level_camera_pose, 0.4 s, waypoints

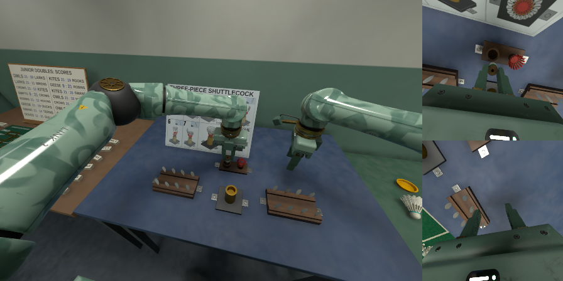R 278 378 323, 0 100 -1, 39 1 92, 54. L 67 414 376, 1 100 1, 98 -1 -21, 21. Base. Camera 1353, 0 66 75, 100 0 0
R570594331500600499539501592054 L517604344501600501598499479021 B500500500

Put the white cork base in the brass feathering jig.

R561595336500600500539500592054 L516595322500600500598500480015
